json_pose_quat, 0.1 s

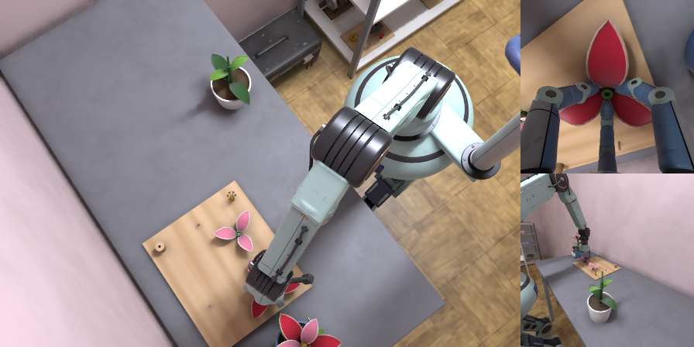R 476 127 836, 1 0 -100, 88 48 1, 25, tips 0 -20 146, 17 10 146, -18 10 146. Base. Camera 550 203 2160, -17 -23 -96, -79 61 0
{"arm": {"position": [0.476, 0.127, 0.836], "rotation": [0.003, 0.510, 0.860, 0.001], "gripper": 0.025, "thumb": [0.000, -0.020, 0.146], "index": [0.017, 0.010, 0.146], "middle": [-0.018, 0.010, 0.146]}, "base": [0.000, 0.000, 0.000]}

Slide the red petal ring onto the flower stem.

{"arm": {"position": [0.477, 0.127, 0.849], "gripper": 0.010, "thumb": [0.000, -0.016, 0.145], "index": [0.010, 0.005, 0.143], "middle": [-0.013, 0.007, 0.144]}}
